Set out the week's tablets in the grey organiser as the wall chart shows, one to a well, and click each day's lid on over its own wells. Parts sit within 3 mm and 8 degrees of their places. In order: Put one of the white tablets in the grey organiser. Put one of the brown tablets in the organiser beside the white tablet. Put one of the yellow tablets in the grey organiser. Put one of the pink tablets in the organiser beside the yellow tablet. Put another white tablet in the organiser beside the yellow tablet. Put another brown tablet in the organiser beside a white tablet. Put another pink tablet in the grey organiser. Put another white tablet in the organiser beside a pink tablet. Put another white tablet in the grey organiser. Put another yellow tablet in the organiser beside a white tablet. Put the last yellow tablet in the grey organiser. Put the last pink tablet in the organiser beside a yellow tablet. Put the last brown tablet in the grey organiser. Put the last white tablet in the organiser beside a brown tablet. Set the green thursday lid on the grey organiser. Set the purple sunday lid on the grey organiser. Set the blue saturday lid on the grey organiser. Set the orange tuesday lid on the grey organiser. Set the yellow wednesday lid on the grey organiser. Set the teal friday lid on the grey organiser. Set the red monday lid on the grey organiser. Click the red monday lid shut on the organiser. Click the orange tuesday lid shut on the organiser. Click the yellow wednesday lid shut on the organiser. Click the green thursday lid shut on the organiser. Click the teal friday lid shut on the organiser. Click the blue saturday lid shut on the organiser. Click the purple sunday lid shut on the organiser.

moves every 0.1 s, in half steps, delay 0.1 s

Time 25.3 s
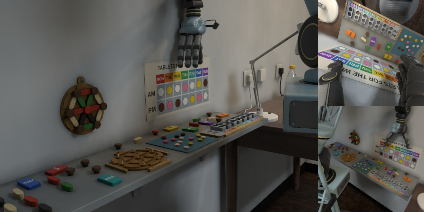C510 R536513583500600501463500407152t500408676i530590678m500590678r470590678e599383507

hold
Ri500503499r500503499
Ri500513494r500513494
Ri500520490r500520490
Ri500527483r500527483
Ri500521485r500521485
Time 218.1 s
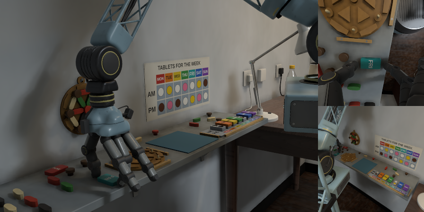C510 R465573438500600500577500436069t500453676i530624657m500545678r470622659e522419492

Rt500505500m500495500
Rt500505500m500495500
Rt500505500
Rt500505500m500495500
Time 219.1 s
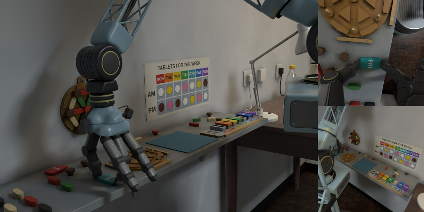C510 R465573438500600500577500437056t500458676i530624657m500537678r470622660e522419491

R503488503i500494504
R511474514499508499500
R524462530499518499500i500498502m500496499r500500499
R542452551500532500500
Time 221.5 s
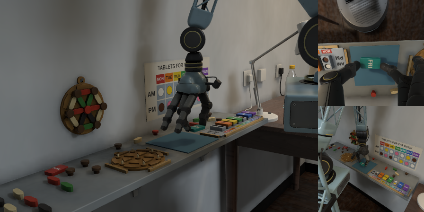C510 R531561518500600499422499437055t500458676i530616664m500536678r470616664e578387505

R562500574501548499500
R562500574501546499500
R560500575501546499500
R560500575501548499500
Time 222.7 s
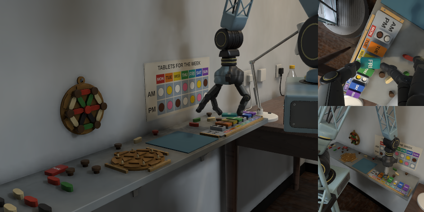C510 R571561566500600500407500538055t500458676i530616664m500536678r470616664e596390520

R556506568500542500500
R545512554503534500500
R530518536503522500500
R513512516501510499500
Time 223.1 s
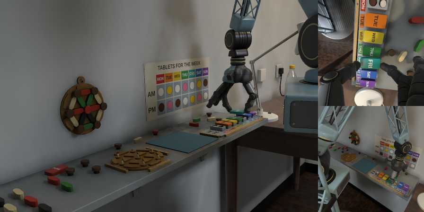C510 R581563579500600500422500562055t500458676i530616664m500536678r470616664e599394526

hold
R500500500
hold
R500502500
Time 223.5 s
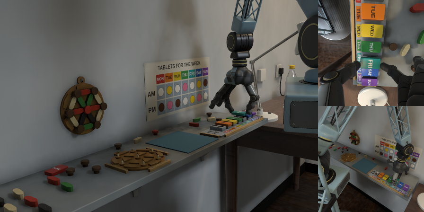C510 R582564581500600500424500564055t500458676i530616664m500536678r470616664e599394527

R497506497500502500500
R496510496
R497512497501502501500
R499512499
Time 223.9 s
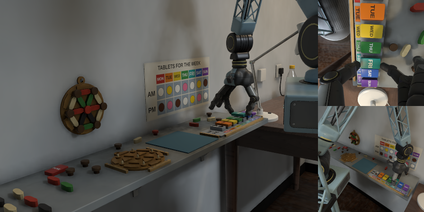C510 R582566580500600500424500565055t500458676i530616664m500536678r470616664e598395528

R500512500
R500510500
R500506500
hold
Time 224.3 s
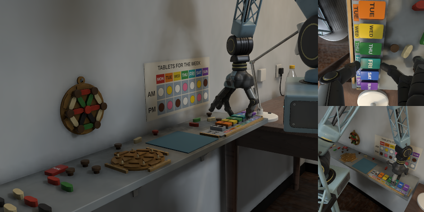C510 R582568580500600501424499565054t500458676i530616664m500536678r470616664e598396530

hold
R500500500
Rt500502500m500498500
Rt500501500m500499500
Rt500499500m500501500
hold
Rt500499500m500501500
Rt500499500m500501500
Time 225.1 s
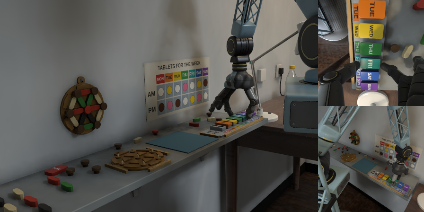C510 R582568580500600501424499565057t500457676i530616664m500537678r470616664e598396530

Rt500496500m500503500
Rt500493500i500503498m500508500r500503498
Rt500495500i500506496m500508500r500506495
Rt500498500i500506495r500506495
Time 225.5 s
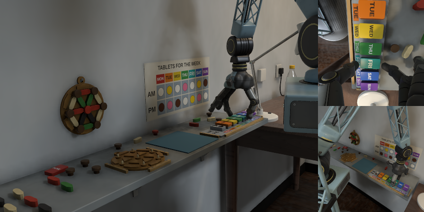C510 R582568580500600501424499565066t500453676i530618663m500542678r470618663e598396530

Ri500505496r500504496
hold
R500498500i500502498r500505496
R500490500r500503497
R500480500i500501499r500503497
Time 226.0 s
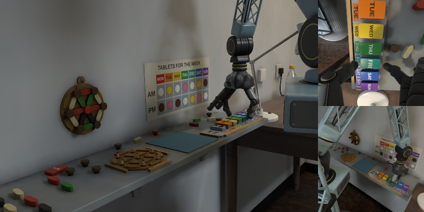C510 R582568580500600501424499565070t500452676i530623659m500545678r470620661e598396529

R500470500i500504496r500505496
R497468497r500505496
R489478486500496500500
R473492470499490499500r500503497
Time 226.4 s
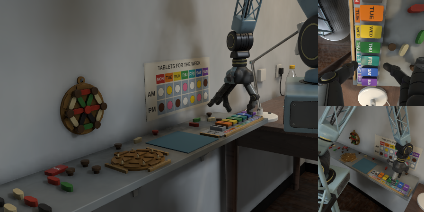C510 R581562580500600501424499565070t500452676i530622659m500545678r470622659e599392524

R455500449499484499500i500503498
R438500432500478500500
R433498423500474500500
R430498423500474500500
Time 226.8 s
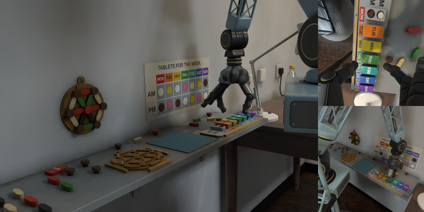C510 R573562570500600501418500557070t500452676i530623658m500545678r470624657e594390520

R431500425500474500500
R431500425500476500500
R431500425500476500500
R431500425500474500500
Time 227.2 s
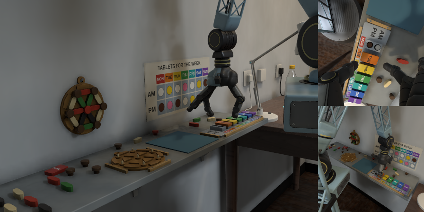C510 R556562552500600501408500538070t500452676i530625657m500545678r470624657e584388511

R430500426500474500500
R430500426500474500500
R428500427501476501500
R427500429501476501500
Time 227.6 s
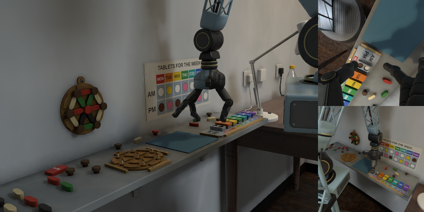C510 R541562536500600502402500520070t500452676i530625657m500545678r470624657e575387503

R428500427500476500500
R428500427500474500500
R427500429500474500500
R427500429500476500500
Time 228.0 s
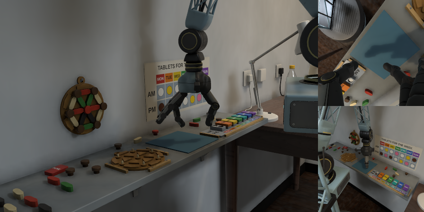C510 R525562520500600503400500501070t500452676i530625657m500545678r470624657e566387495

R425500430500476503500e468508479
R425500430500474503500
R427500432500474500500
R425500430500474500500
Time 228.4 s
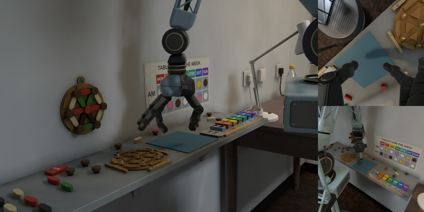C510 R509562505499600504402500483070t500452676i530625657m500545678r470624657e558389489

R424500432501474501500
R424500432500476503500
R423500430499476501500
R423500433500474500500
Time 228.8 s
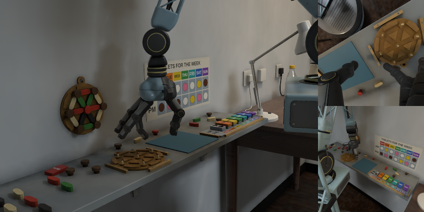C510 R493562490498600504406500465070t500452676i530625657m500545678r470624657e550392484

R423500433501474501500
R421500432500476503500
R421500435500476503500
R418500437501474501500
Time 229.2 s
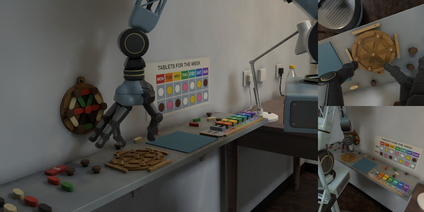C510 R476562476497600504414500448070t500452676i530625657m500545678r470624657e541397479

R415500437501474501500
R414500439499476501500
R411500444499476501500
R406502450500474503500
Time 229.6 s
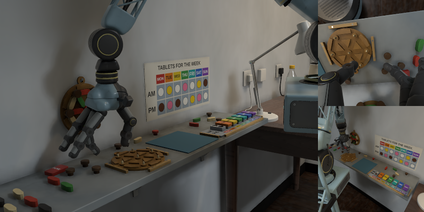C510 R461562464497600504424500435070t500452676i530625657m500545678r470624657e534402476

R398508454500474503500
R397512464500478503500
R415518477500482503500
R441520488500488503500
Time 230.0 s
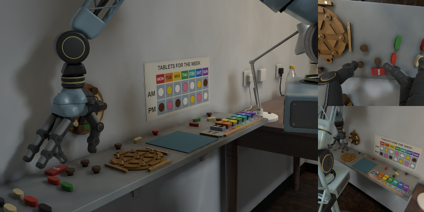C510 R437563454495600504439500421070t500452676i530625657m500545678r470624657e520416475

R469514497500494503500
hold
hold
hold
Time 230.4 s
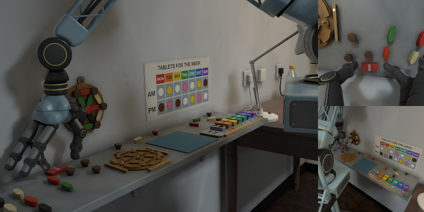C510 R431566453494600504442500419070t500452676i530625657m500545678r470624657e517419475

hold
hold
R493510507
R486522514
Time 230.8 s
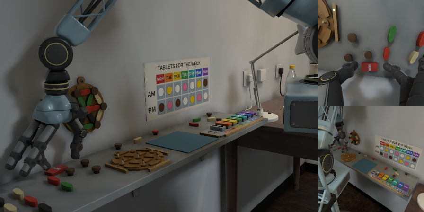C510 R431566453494600504442499419070t500452676i530625657m500545678r470624657e517419475

R482530518
R484526515
R491520511
R497516506
